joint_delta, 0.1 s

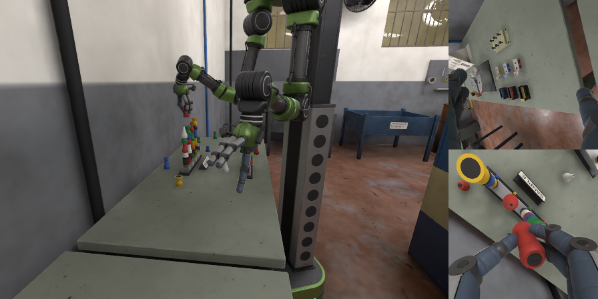R joints -6 7 118 -32 -110 -131, 469 -223 305, -14 9 -99, -49 86 15, 12, tips 0 -14 145, 12 15 146, -12 16 146. L joints 43 -6 117 0 -105 0, 406 523 242, 52 49 -70, -52 -47 -72, 126, tips 0 75 145, 12 -74 147, -12 -74 147. Torso joints 800. Base. Camera 524 1011 462, -20 -93 -29, -98 21 0

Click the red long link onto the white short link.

R407418600508498459488t500524488i500481492m500480492 B500500500
